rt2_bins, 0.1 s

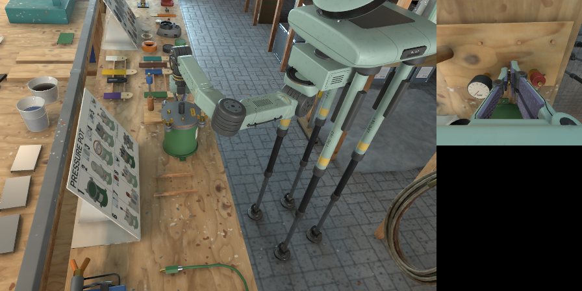R 588 -287 43, 0 0 -100, -95 31 0, 3. Base. Camera 1034 755 879, -40 -62 -67, -88 46 10

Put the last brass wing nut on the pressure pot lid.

0 128 128 135 128 128 133 254 128 128 128
